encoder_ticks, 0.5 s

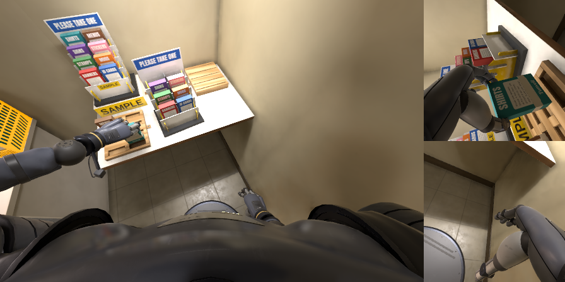R joints -57 12 -15 132 -12 -39 21, 174 -142 751, -6 11 -99, 100 8 -5, 96, tips 15 -12 123, 21 106 124, 4 106 125, -13 107 122, -28 104 102. L joints 84 92 -120 125 -19 -15 30, 467 357 942, 74 29 -61, -37 93 0, 69, tips 15 -4 125, 24 -88 125, 7 -88 125, -10 -40 60, -21 -39 55. Torso joints 742. Base. Camera 116 0 1437, 50 -1 -87, -2 -100 0
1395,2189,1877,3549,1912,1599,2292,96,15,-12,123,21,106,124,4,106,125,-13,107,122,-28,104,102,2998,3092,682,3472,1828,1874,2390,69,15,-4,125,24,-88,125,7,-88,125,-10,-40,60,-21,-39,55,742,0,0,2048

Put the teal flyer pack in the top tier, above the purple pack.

1395,2189,1877,3549,1912,1600,2292,96,15,-12,123,21,106,124,4,106,125,-13,107,122,-28,104,102,3063,3037,855,3508,2429,1747,1929,55,15,-20,124,24,-81,125,6,-80,124,-10,-42,57,-21,-41,52,742,0,0,2048
